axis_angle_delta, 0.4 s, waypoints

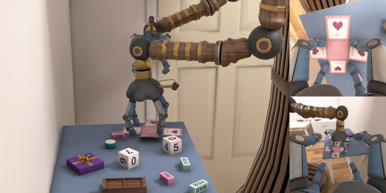R 463 -166 1031, 6 98 -21, 70 -19 -69, 140, tips 0 -80 179, 80 0 179, 0 80 179, -80 0 179. L 480 84 842, -8 1 -100, -61 79 6, 109, tips 0 65 178, 64 0 178, 0 -64 179, -65 1 179. Base. Camera 523 1665 1472, -2 -95 -31, -100 2 0

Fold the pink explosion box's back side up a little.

right position: 0.1 0.0 0.0; gripper: 14.0; thumb: 0.0 0.0 0.0; index: 0.0 0.0 0.0; middle: 0.0 0.1 0.0; ring: -0.1 0.0 0.0
left position: 0.0 0.0 -0.2; rotation: 0.13 0.90 0.42 0.1; gripper: 10.4; thumb: 0.0 -0.5 0.0; index: -0.5 0.0 0.0; middle: 0.0 0.5 0.0; ring: 0.5 -0.1 0.0
base: 0.0 0.0 0.0
